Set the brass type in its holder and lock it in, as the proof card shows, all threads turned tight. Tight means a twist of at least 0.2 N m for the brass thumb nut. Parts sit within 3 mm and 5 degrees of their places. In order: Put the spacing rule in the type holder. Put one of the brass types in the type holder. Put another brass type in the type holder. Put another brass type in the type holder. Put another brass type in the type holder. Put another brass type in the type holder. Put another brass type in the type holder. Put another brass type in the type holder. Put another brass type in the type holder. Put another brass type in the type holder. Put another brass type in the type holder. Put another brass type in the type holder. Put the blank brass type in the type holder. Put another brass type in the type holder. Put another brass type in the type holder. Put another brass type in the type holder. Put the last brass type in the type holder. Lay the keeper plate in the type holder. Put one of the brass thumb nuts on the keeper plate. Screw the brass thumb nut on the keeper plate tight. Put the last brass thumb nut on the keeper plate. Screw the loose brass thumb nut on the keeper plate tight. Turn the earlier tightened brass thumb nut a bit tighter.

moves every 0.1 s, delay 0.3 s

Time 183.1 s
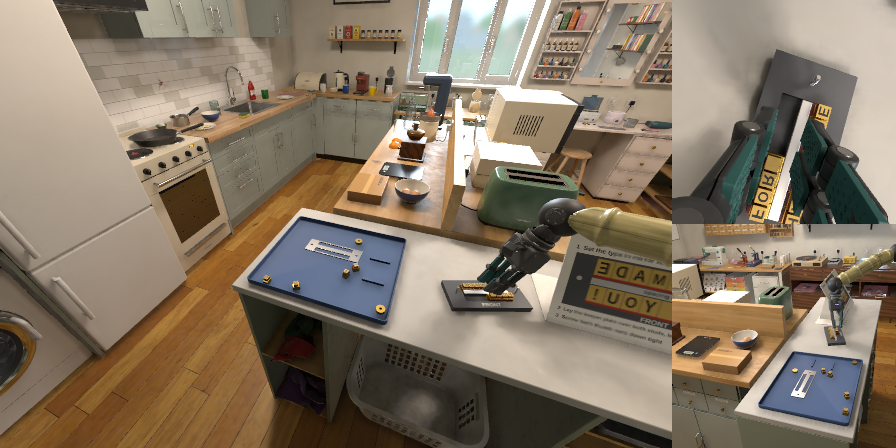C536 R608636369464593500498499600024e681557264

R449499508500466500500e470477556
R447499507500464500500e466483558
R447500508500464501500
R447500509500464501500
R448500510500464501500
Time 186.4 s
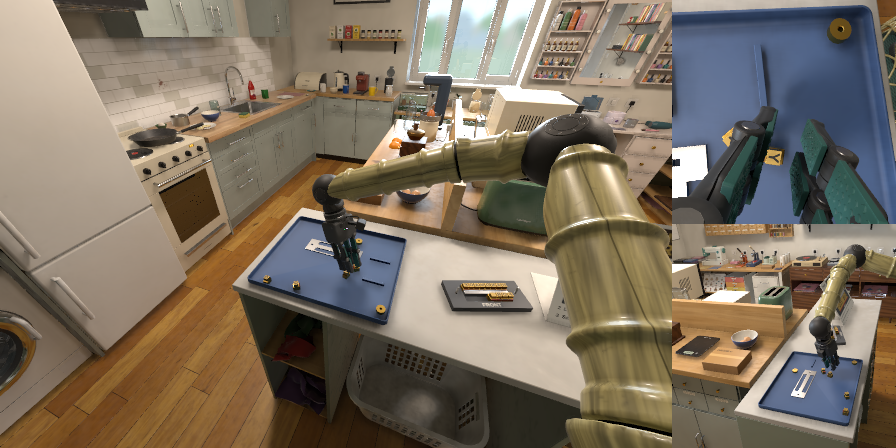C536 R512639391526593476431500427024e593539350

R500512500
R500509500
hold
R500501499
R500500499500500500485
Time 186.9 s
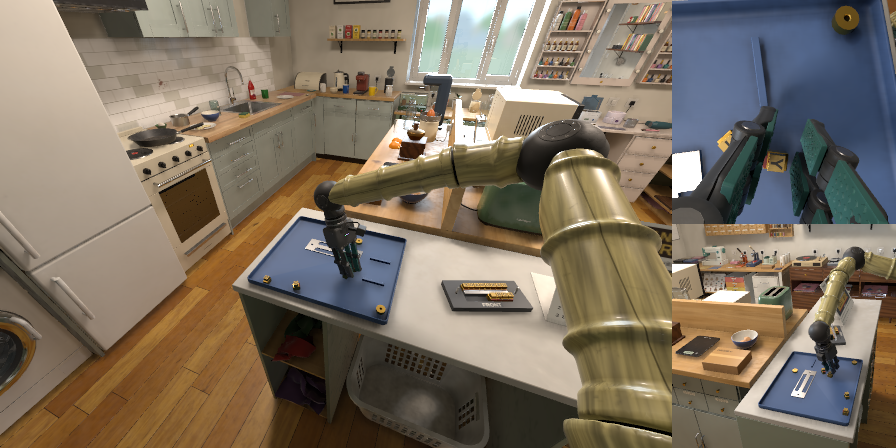C536 R513644391526593475430500429024e593542351

hold
hold
R499501500
Re502505501
R500501500500500500495
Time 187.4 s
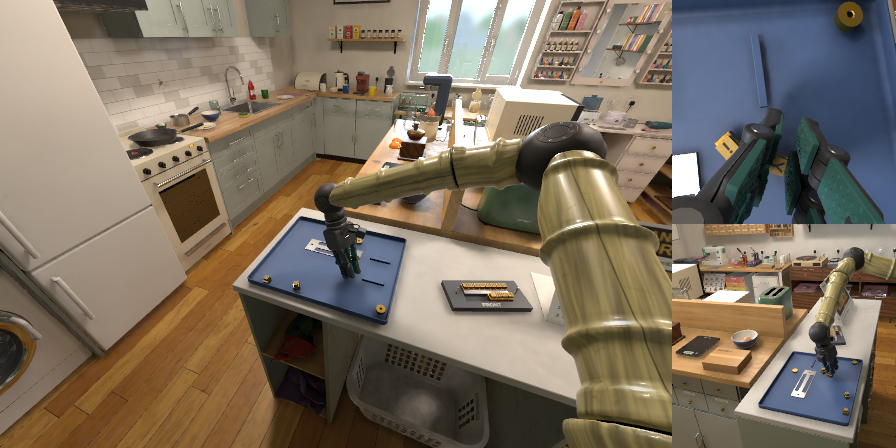C536 R513645391526593475430500429014e593542351

R500501500
hold
hold
hold
hold
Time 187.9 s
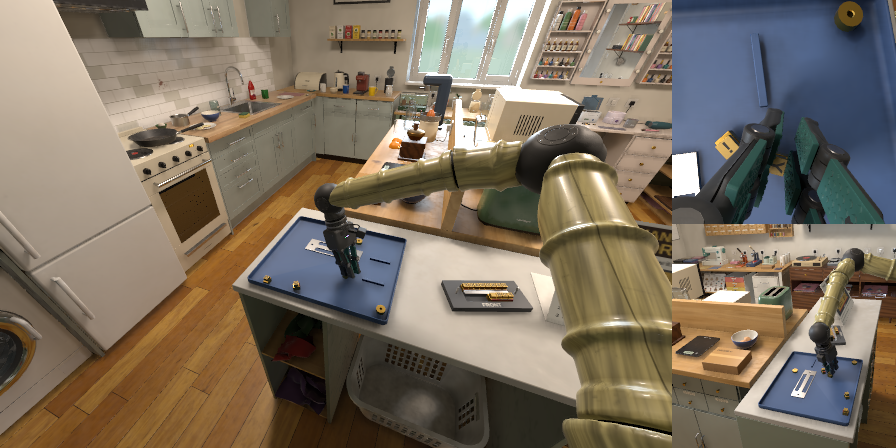C536 R513645391526593475430500429014e593544351

R500501500500500500510
R500501500500500500506
hold
hold
hold
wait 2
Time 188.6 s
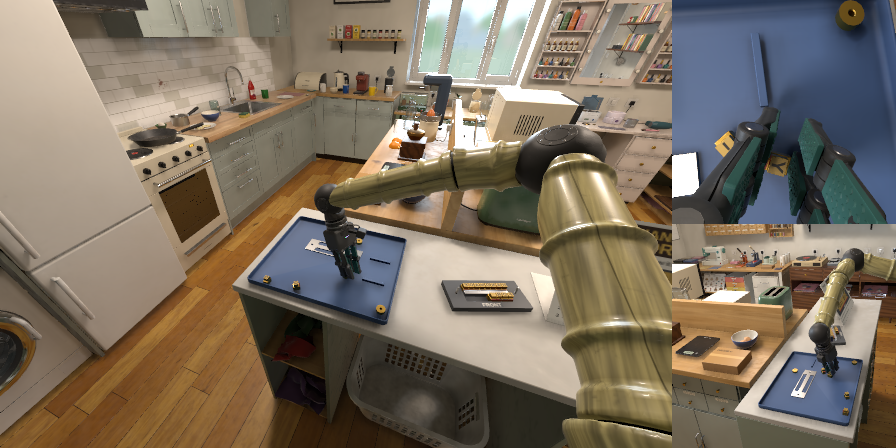C536 R513646391526593475430500429020e593544351

R500499499500501500500
hold
R500500499500501500500
R500500499500501500489
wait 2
R500500500
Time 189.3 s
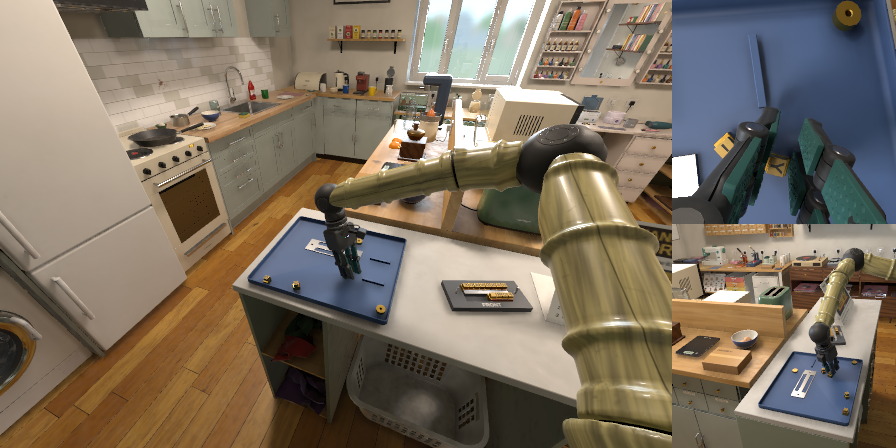C536 R513646391525593475429500430020e593544351

hold
R500500500500500500495
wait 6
R500498500
R500494500
R500486500
R500478500
R501475499
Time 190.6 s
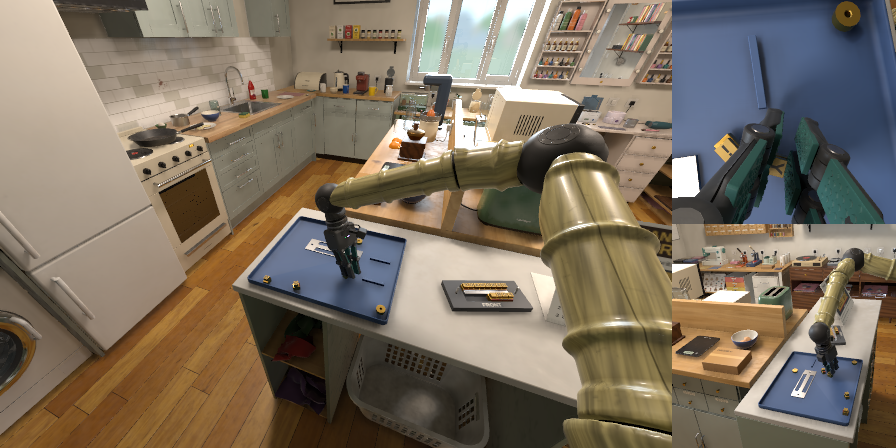C536 R513645391525593475429500430014e594543351

R503475499499502500500
R510483496499508500500e514494493
R519491494500514500500e523497491
R530497490500522500500e534498486
R539498487500530500500e544497480
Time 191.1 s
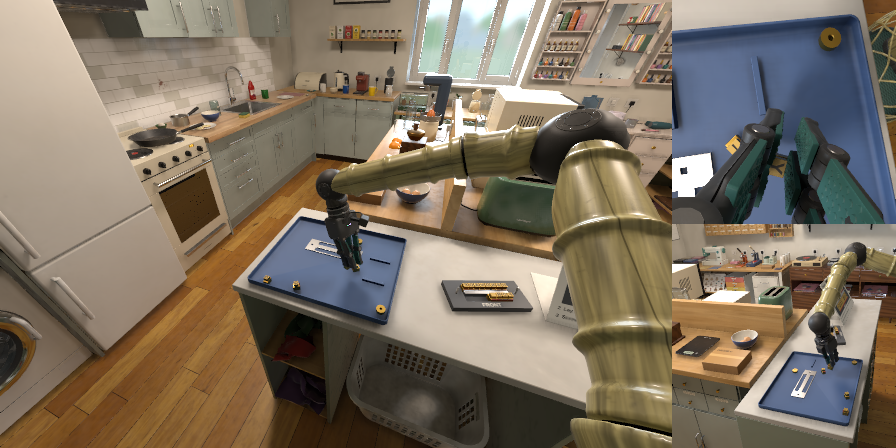C536 R514634390524593474427500432014e595537348

R545500484500534500500e551498474
R548499485500536500500e554499469
R549499485499537500500e555500465
R548499486499538500500e554500461
R549500486500538499500e554502457
